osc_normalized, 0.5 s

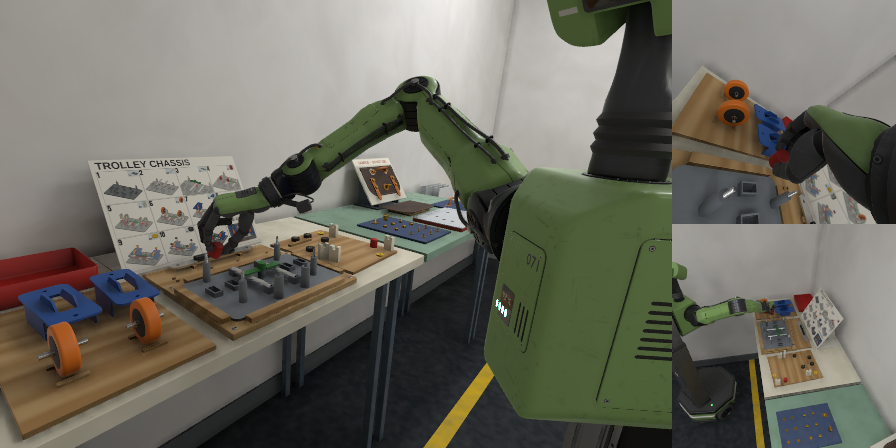R 564 -332 137, 40 -5 -92, 83 44 34, 16, tips 15 30 124, 24 62 125, 6 61 126, -10 43 56. Base. Camera 319 361 383, 2 -97 -26, -100 -3 6

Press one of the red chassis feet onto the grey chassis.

[-0.309, 0.362, -0.029, -0.001, 0.525, 0.462, 0.97, 0.000, 0.000, 0.000, 0.000, 0.000, 0.000, 0.000, 0.000, 0.000, 0.000, 0.000, 0.000, 0.000, 0.000, 0.000]
